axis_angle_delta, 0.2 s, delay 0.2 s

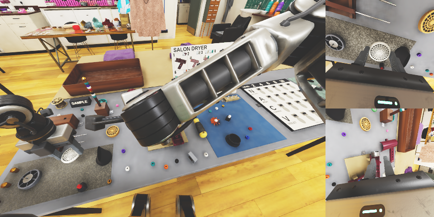R 339 94 191, 61 35 -71, 62 35 70, 22. L 258 336 66, -7 -4 -100, 29 -96 2, 57. Base. Head 1 47. Camera 119 2 456, 68 2 -73, 2 -100 0

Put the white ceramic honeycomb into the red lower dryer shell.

right position: 0.0 0.2 0.0; rotation: -0.15 0.23 0.96 0.2
left position: 5.0 -8.3 5.1; rotation: -0.42 0.85 0.31 16.4; gripper: 5.1
base: 0.0 0.0 0.0
